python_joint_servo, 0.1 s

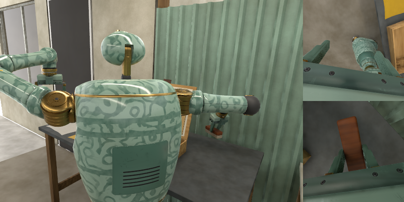R joints 101 109 -105 94 112 -68 1, 329 -648 128, 34 -1 -94, 1 -100 2, 41. L joints 136 57 -109 103 154 -122 87, 449 306 354, 0 0 -100, 0 -100 0, 110. Torso joints 319. Base. Camera -672 169 599, 91 -34 -23, -34 -94 4
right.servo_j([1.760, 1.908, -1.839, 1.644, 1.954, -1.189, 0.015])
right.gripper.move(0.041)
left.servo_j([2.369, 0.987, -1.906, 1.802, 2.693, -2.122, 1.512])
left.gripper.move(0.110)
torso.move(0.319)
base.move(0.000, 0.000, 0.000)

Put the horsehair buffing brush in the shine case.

right.servo_j([1.706, 1.978, -1.796, 1.782, 1.848, -1.171, 0.258])
right.gripper.move(0.034)
left.servo_j([2.369, 0.988, -1.906, 1.803, 2.693, -2.123, 1.513])
